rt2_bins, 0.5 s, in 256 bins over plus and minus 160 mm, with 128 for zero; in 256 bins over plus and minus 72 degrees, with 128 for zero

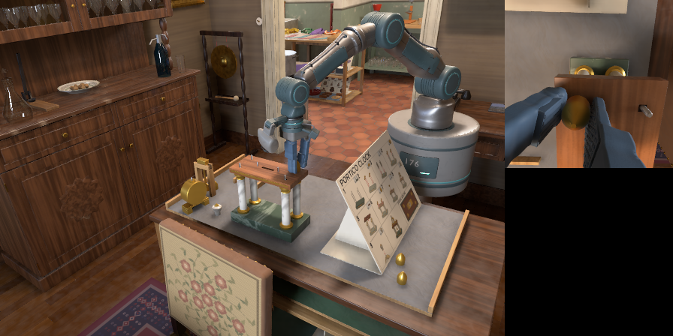R 679 -262 236, 0 1 -100, 96 -26 0, 24. Base. Camera 1617 285 796, -71 -54 -45, -58 81 -6

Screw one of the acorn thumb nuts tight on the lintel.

0 121 122 128 128 128 23 217 128 128 128
